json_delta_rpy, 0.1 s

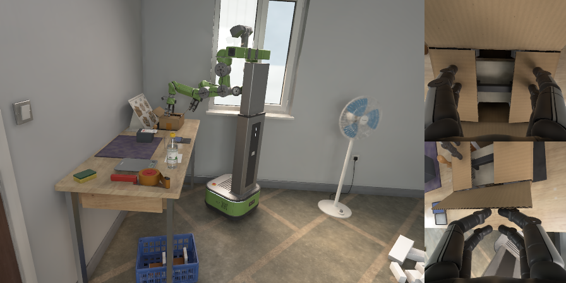R 403 215 165, 8 49 -87, 54 -75 -38, 10, tips 18 -13 147, 18 13 147, -18 13 147, -18 -13 146. L 531 378 124, 12 8 -99, 59 -81 0, 126, tips 18 74 147, 18 -74 147, -18 -73 147, -18 74 147. Base. Camera -1229 1847 657, 60 -73 -33, -75 -65 6

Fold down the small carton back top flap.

{"right": {"position": {"x": 13.9, "y": 9.8, "z": 2.1}, "rotation": {"roll": 0.6, "pitch": -0.8, "yaw": -0.4}}}
